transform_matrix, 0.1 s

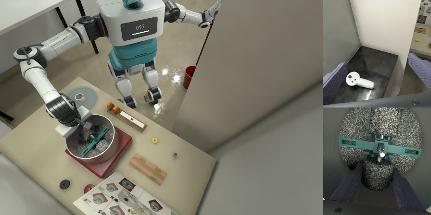R 504 -433 912, 0 1 -100, 48 -88 0, 58. L 394 392 1137, 72 -46 -52, -50 -86 6, 128. Base. Camera 854 -281 1627, -40 29 -87, 45 89 8
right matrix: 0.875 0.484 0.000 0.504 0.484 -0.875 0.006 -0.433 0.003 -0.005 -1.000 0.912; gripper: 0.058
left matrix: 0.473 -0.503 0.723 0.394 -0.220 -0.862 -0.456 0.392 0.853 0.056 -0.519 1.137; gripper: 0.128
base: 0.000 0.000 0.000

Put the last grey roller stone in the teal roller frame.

right matrix: 0.875 0.484 0.000 0.503 0.484 -0.875 0.006 -0.433 0.003 -0.005 -1.000 0.899; gripper: 0.048
left matrix: 0.473 -0.503 0.723 0.393 -0.220 -0.862 -0.456 0.392 0.853 0.057 -0.519 1.137
